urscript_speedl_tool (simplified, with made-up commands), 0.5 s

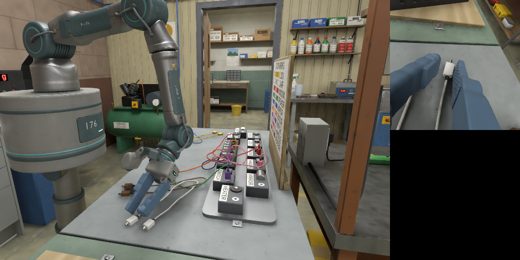R -166 347 533, -44 57 -69, -84 0 54, 25. Base. Camera 1237, 0 25 97, 100 2 0

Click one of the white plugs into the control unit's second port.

speedl(in_tool([-0.010, 0.003, 0.015, 0.00, 0.00, 0.00]), a=5)
rq_move(185)
set_base([0.000, 0.000, 0.000])
